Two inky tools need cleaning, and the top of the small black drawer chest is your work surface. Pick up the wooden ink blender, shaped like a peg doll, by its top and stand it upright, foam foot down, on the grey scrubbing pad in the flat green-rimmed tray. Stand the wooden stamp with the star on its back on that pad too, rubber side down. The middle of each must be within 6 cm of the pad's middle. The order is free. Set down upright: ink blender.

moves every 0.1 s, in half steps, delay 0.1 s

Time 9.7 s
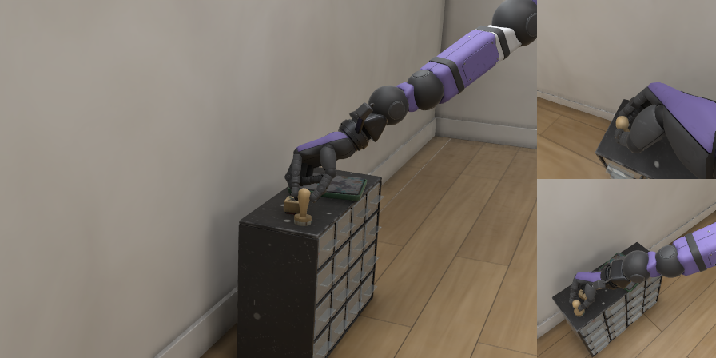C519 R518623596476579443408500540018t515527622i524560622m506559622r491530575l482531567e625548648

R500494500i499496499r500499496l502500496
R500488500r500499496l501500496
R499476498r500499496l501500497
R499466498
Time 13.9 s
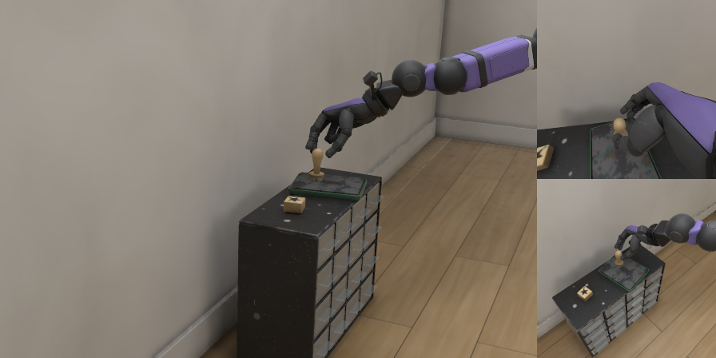C519 R529615651453579460435500576045t515516622i524575623m506576623r492529569l483531560e653559665

R488438455502476499500r499501503l500500505
R468460425500470500500r499501503
R455492409500468500500i500501500r499501503
R459526412500468500500r500501503l500501502
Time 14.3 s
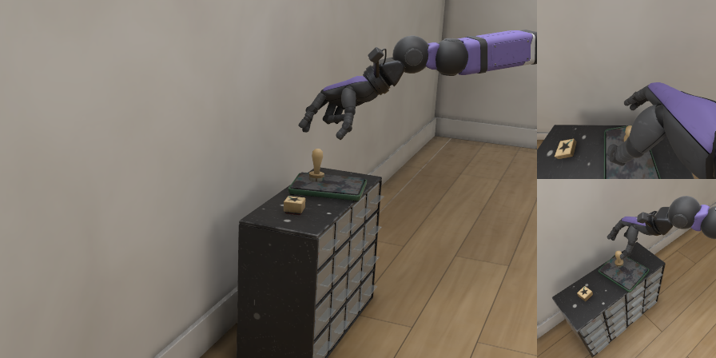C519 R528603643460579453424500565077t515501622i524593622m506594623r491530575l482531567e652559665

R464554423500470500500l500501502
R471568435499474498500
R474564448499480498500l500501502
R480554456498484501500
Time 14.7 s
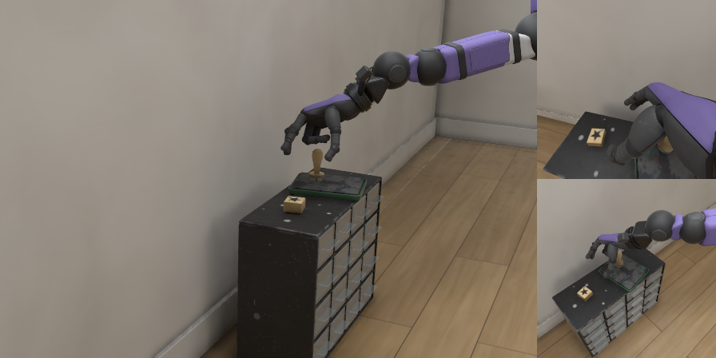C519 R519614624473579446411500545078t515501622i524593622m506594623r491531578l482531569e636555661

R487538470498488501500
R493524483500492500500
R497512492
hold
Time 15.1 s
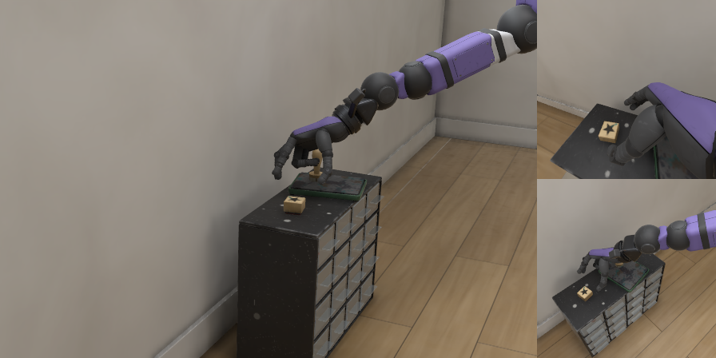C519 R517621618477579443408500538078t515501622i524593622m506594623r491531578l482532570e631553659

hold
hold
hold
hold
R496512493t500508500i500492501m500492500
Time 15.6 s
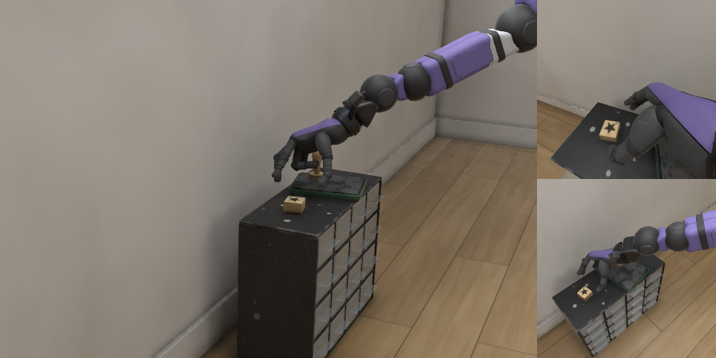C519 R517622618477579443407500538078t515501622i524593622m506594623r491531578l482532570e630553659

R492526484t500512500i500488501m500488500
R486536473m500488500
R487540470t500508500i500488500m500488500
R491532477t500505500i500489500m500488500
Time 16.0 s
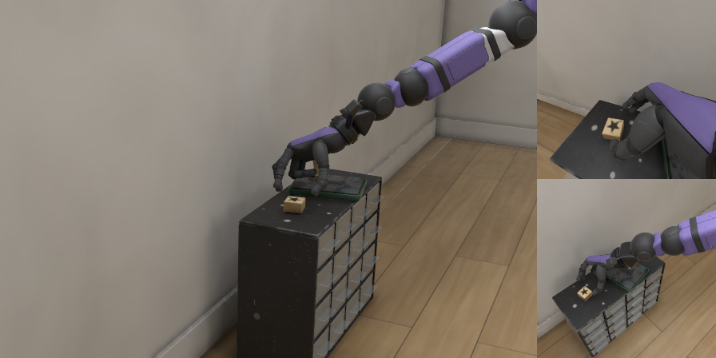C519 R515628613477579443407500538056t515512622i524582623m506582623r491531578l482532570e621548655

R495518486t500505500i500489500m500488500
R499510496t500506500i500494500m500495500
Rt500507500i500495500m500496500
R500500500t500508500
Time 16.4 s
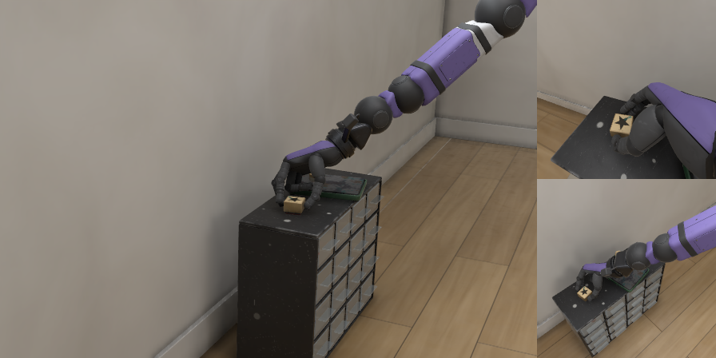C519 R514632611477579443407500538038t515518622i524571623m506571623r491531578l482532570e617545652

Rt500498500
Rt500502499i499496500m500495499r500500498l501500499
Rt501507498i499494499m500493498r500499496l502499496
R500494500t501510497
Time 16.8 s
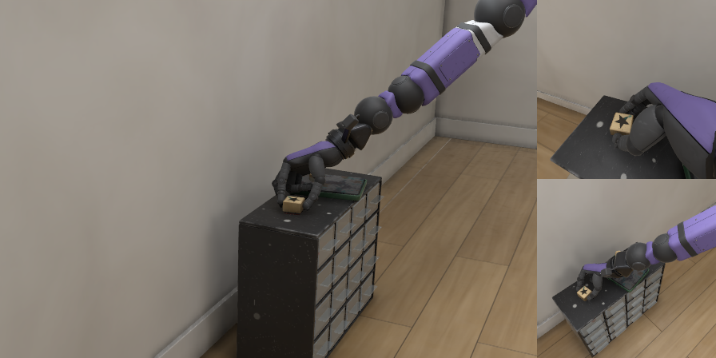C519 R514632611477579443407500538034t515519622i524567623m506569623r492531577l482532570e617545652

R500486500t501512497i499492498m500493498r500499496l502499496
R500476500r500499496l502499496
R500468500i500493499r500499496
R500470500t501511498r500499496l501499496
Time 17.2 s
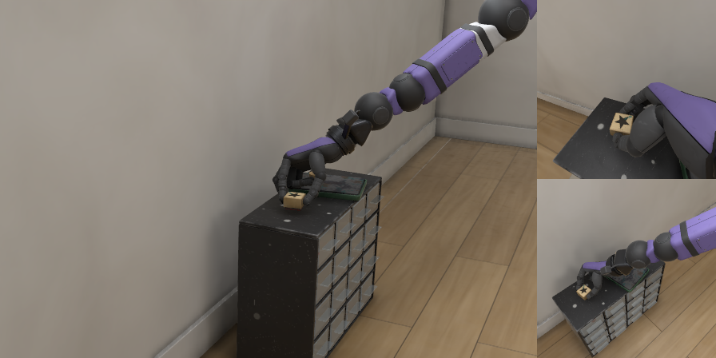C519 R513628611477579443407500538032t515520622i523566623m506567623r492530573l484530564e622548654

R500476500r500499496l501500497
R500488500
R500496500r500499496l500500498
hold
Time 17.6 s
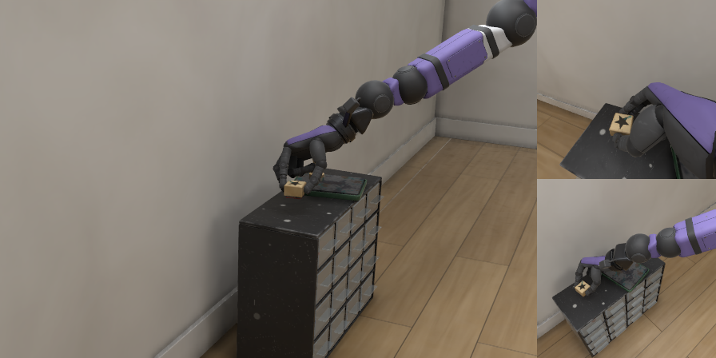C519 R514623611477579443407500538032t515520622i524566623m507567623r492529570l484530560e624549655

Rr500499496l500500498
R501500502
R509498503500504500500
R520498508500510500500r500500497l500501499
R542498515500518500500
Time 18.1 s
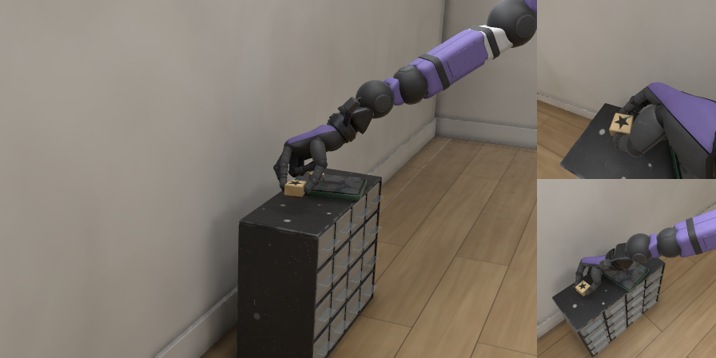C519 R514623611476579444408500539032t515519622i524566623m507567623r492528566l483530558e625550655

R557494524500524500500
R569494530500528500500
R571492534500532500500r500501498
R566490537500534500500
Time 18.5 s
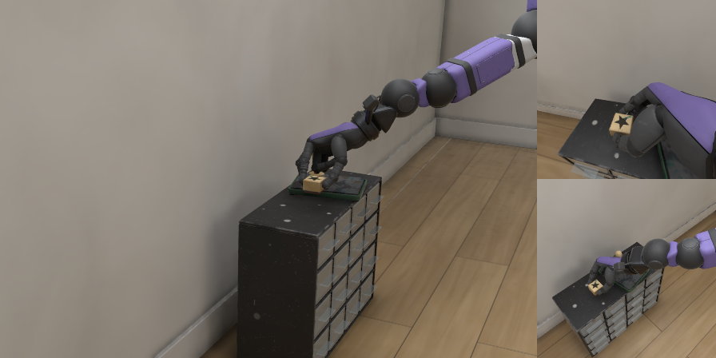C519 R525622616467579448416500554032t515519622i524566623m507567623r492528565l483531556e640556657

R559492544501534502500
R544492557501534502500
R532492568500532500500
R523492566500532500500
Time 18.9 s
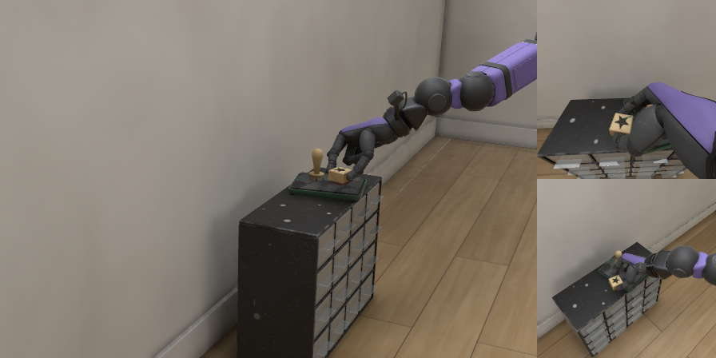C519 R539620628454579459434500575032t515519622i524566623m507567623r492529564l483531556e654559661

R521496563502530499500
R517506554502524499500
R513520544500520500500
R507530529500514500500
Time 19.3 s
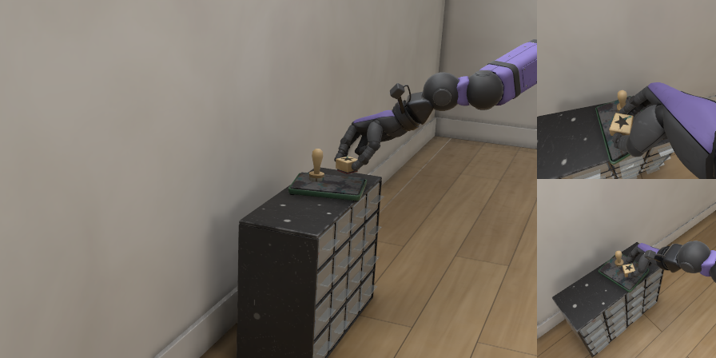C519 R543620641447579469450500587032t515519622i524566623m507567623r492529564l483531556e656559662

R503534512
R501528502
R500518500
R500508500
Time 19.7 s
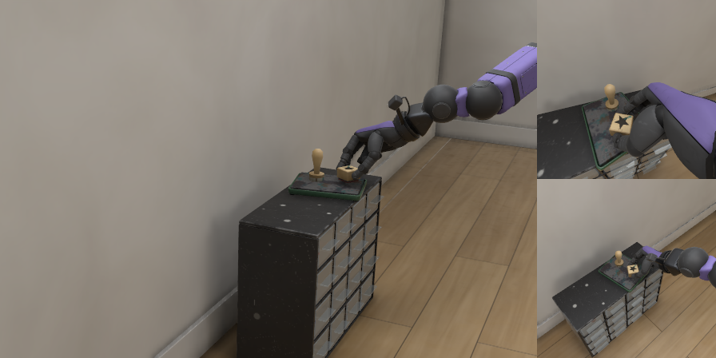C519 R544626644446579471454501589032t515519622i524566623m507567623r492529564l483531556e655559662

hold
R500500500
hold
Rt501509499i499496499m500496499
Rt500503500i500499500m500499500
R501498502t500499500i500501500m500501500r500499500
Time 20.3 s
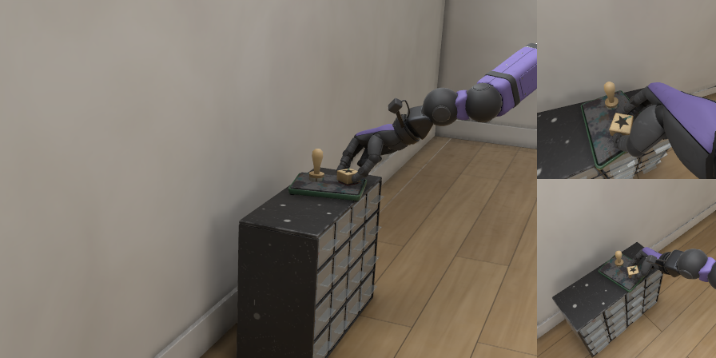C519 R544627644446579472454500589032t515519622i524566623m507567623r492529564l483531556e654559662

Rt500498500i500502500m500502500r500499500
Rt500497500i500503500m500503500r500500499
R500498500t500496500i500504500m500504500r500501500
R503496501t500490500i500516500m500514500r500500503l500500506
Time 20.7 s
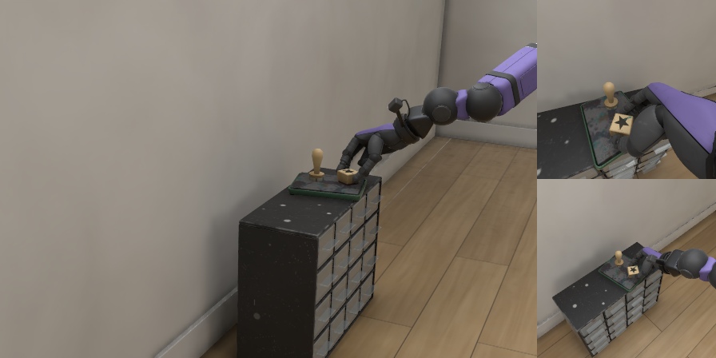C519 R544627644446579472454500589037t515517622i524568623m507570623r493528564l483531556e654559662

R508488504t500483500i500523499m500521500r499501509l500500505
R514478507t500477500i500527497m500527500r499501507l500501509
R525460512t500482500i500522496m500524500r499501505l500500505
R533442516r499502505l499502505
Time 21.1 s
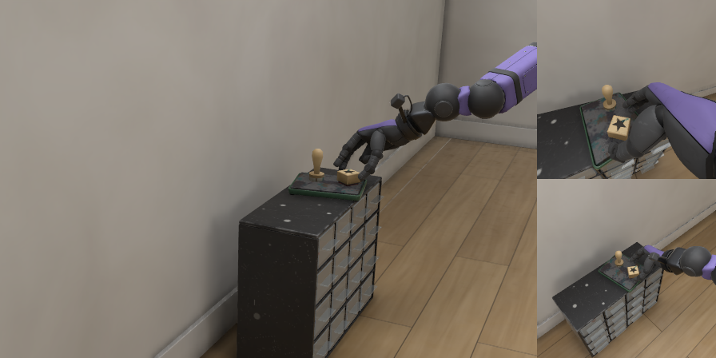C519 R546624645446579472454501589074t515501623i524590622m507590623r492529571l483531562e657560663

R542428522i499506498r500502504l499502504
R546422525r500501503
R542430522r500501502l500500504
R533444516
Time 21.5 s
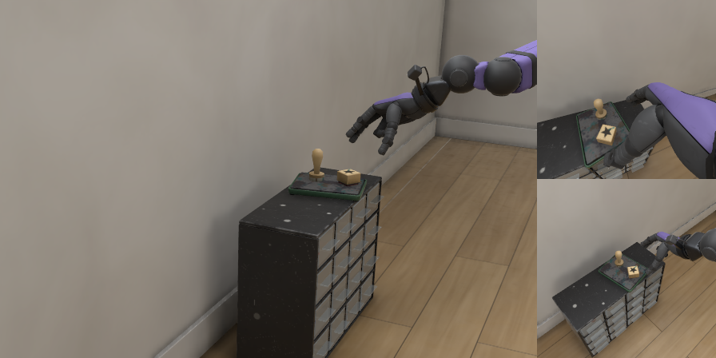C519 R556608650446579471454501589093t515490622i524603619m507605623r492531577l482533568e668560671

R521460513r500500501l500500501
R513476508l501500501
R507488503
hold
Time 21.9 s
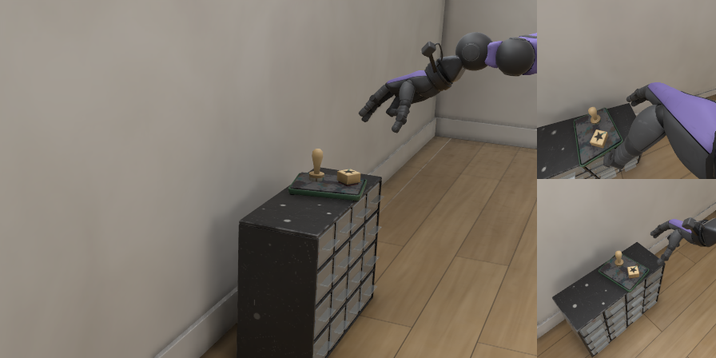C519 R560600653446579471454501589093t515490622i523603619m507605623r492531578l482532570e671560674

Rl500500501
hold
hold
hold
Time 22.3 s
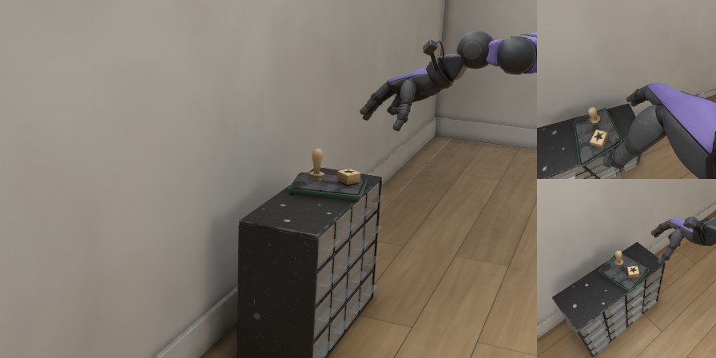C519 R561600652446579471454501589093t515490622i523603619m507605623r492531578l482532570e671560674

hold
hold
hold
hold
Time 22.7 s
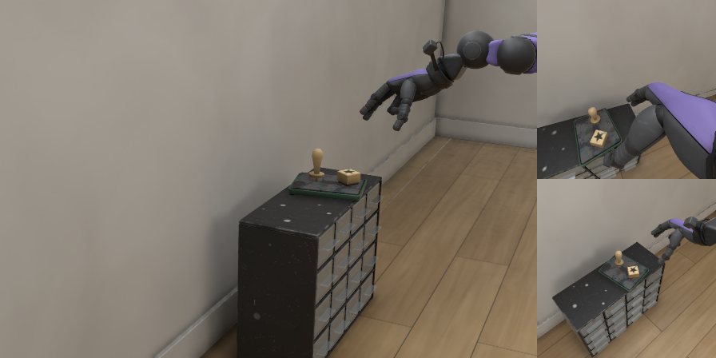C519 R561600652446579471454501589093t515490622i523603619m507605623r492531578l482532570e671560674

done
